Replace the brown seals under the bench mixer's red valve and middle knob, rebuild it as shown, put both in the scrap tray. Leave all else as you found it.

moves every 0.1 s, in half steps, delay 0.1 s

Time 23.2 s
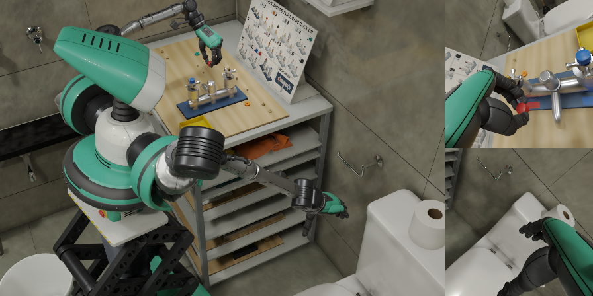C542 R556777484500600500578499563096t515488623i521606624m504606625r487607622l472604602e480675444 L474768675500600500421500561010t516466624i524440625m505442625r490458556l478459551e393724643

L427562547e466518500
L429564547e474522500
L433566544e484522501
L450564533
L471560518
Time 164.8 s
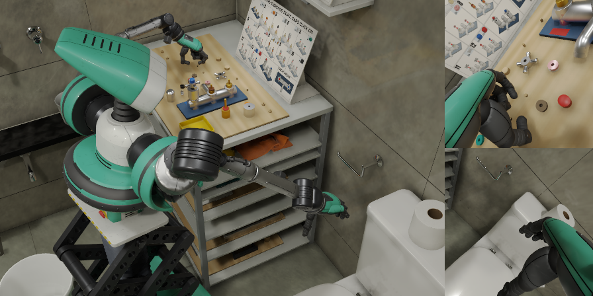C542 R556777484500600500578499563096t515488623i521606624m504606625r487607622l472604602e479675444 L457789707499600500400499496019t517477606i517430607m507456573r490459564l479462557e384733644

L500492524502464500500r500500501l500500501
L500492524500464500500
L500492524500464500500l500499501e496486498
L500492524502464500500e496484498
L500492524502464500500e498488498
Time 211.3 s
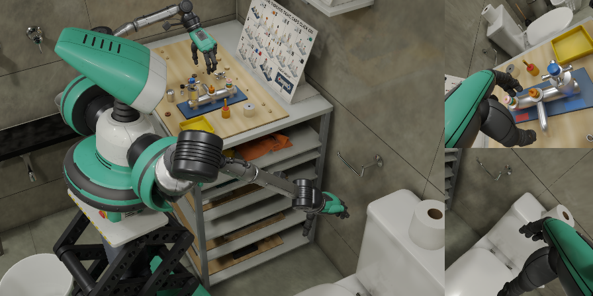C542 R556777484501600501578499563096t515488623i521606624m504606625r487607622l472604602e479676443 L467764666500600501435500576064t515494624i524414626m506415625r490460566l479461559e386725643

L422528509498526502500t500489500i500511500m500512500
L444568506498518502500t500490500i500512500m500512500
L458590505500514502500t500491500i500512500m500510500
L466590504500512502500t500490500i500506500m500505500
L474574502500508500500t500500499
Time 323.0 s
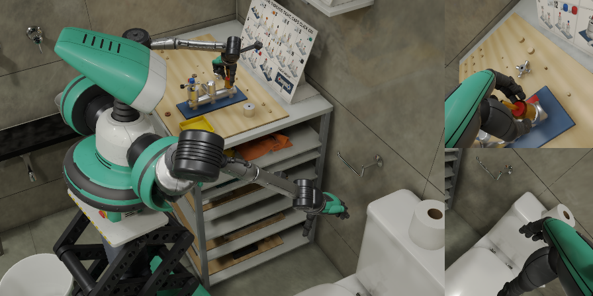C542 R557778484500600501578500563096t515488623i521606624m504606625r487607622l472604602e479676443 L494778662502600500541499409032t515477624i524430626m506430626r490458564l478460558e418725637

L498500498500500502500
Li500503500m501502500r500501502l501501501
L500500500i500506500m501506500r500501501
Li500506500
Li500506500m500501500
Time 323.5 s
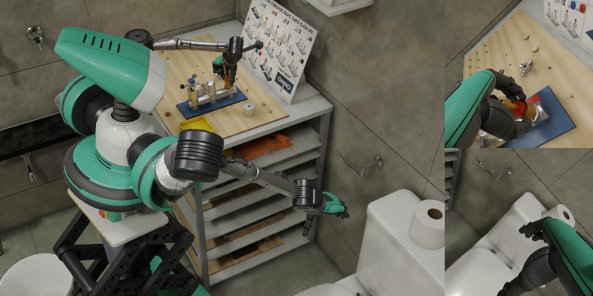C542 R556778484500600501578499563096t515488623i521606624m504606625r487607622l472604602e479676443 L493778662501600500543499410029t515477624i524433626m507432626r490460566l479461559e419725637

Lt500493499i499503499m499504498
Lt501484497i499505498m499507497r500500497l500500498
L500500498500504500500t501482496i499506498m500508497
L500500500500538500500t501485496i499507498m500507497r500500497l501500497
L500500500500582500500r500500497
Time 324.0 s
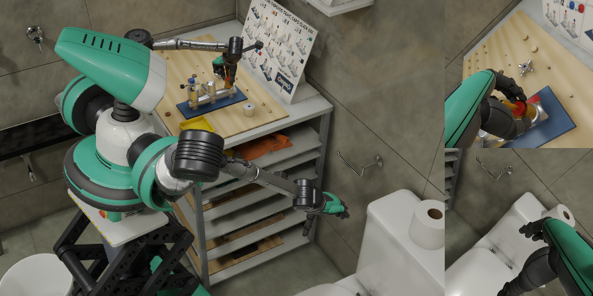C542 R556778484500600501578500563096t515488623i521606624m504606625r487607622l472604602e479676443 L493778662501600500539499408026t515475624i524435626m506434626r490460563l479461557e419725637

L500500500500604500500m500508497r500500497l501499497e408496528
L500500498500610498500t501484496i499508497r500500497
L500500498500610498500t501482495i498509497m500509496r500500497l500500498e409508516
L500498496502610498500t501481495i498510497m499510496r500499497l500500498
L500498496502604498500
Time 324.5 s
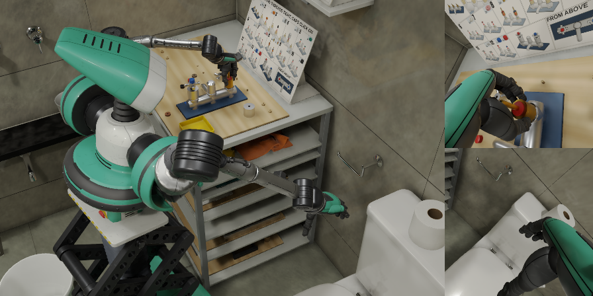C542 R556777484500600501578499563096t515488623i521606624m504606625r487607622l472604602e479676443 L494778662500600499445500416025t515475624i524435625m507434625r490460559l479460554e396726643

L500498498500598498500l500499498e458510501
L500498498500592498500
L500498498500590498500r499499499l500499499
L500498498500588498500
L500498500500590498500
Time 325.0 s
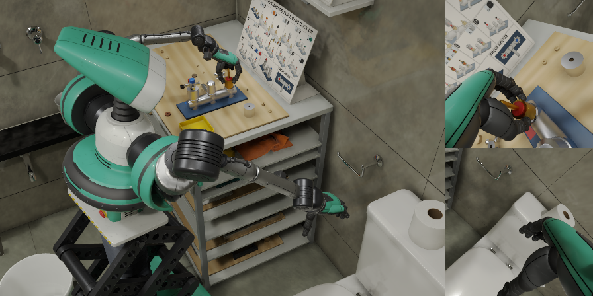C542 R556778484500600501578500563096t515488623i521606624m504606625r487607622l472604602e479675443 L494778662500600500400500491025t515474624i524435625m505434625r490459557l479459551e387729644

L500498500500594500500r500498499l500499500
L500498500500600500500e582512493
L500498500500606500500
L500498500500582498500
L500498498500538498500
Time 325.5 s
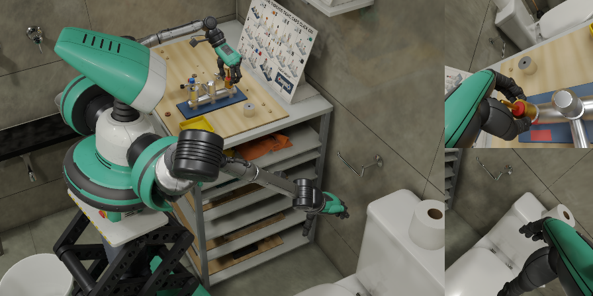C542 R556778484500600501578499563096t515488623i521606624m504606625r487607622l472604602e479676443 L493779662501600500431501573025t516475624i524435625m506435625r490457556l478458551e405734642

hold
hold
L500498500500500502500t499482495m500508497
Lt499491498i499505499m500504499
Lt501500500i500499500m500499500
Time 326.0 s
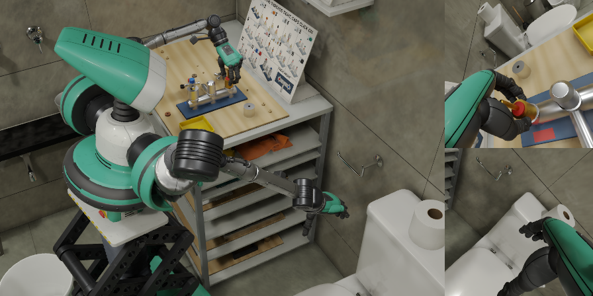C542 R556777484500600501578499563096t515488623i521606624m504606625r487607622l472604602e479676443 L493779662501600499438501579025t516475624i524435625m506435625r490457556l478458551e411734640

Lt500501500
L500498500500492500500t500501500i500498500m500498500
L500500500500454500500t500501500i500498500m500498500e443496516
L500500500500414500500
L498498498498398500500
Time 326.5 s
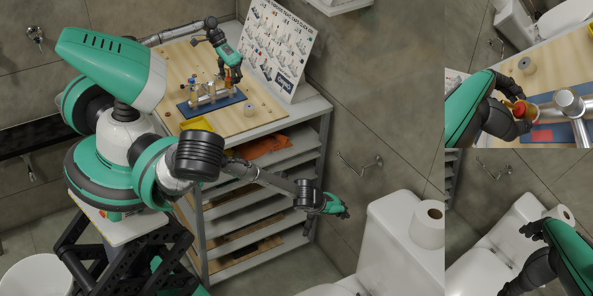C542 R557778484500600501578500563096t515488623i521606624m504606625r487607622l472604602e479676443 L494779662500600500422500562031t516478625i524432626m505432625r490457556l478458551e406734642

L498496498498400498500
L500500498500406498500i500498500m500499500r500501502l500501501e442474502
L502500498500410498500t499499500r500502503l501502503
L502498498500410498500r500501503l500501503
L500500500500410500500m501499500r500501506l501501505
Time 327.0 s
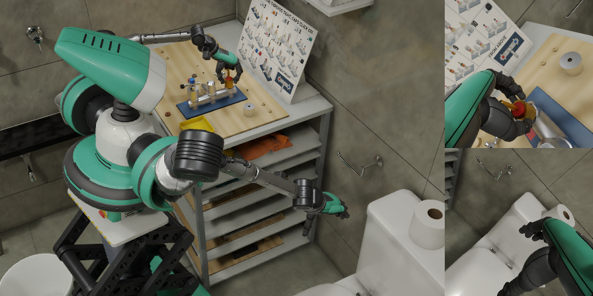C542 R556778484500600501578500563096t515488623i521606624m504606625r487607622l472604602e479676443 L494778662501600500403500477032t516477625i524430626m506430625r490458558l478460553e387729644

L500500502500408500500t500499500r500501505e524498500
L500500502500402500500r500501505l501501504
L500500502498394502500r500500502l500500502
L500498502500388502500r500500502l500500502
L500500500500388502500e599482482
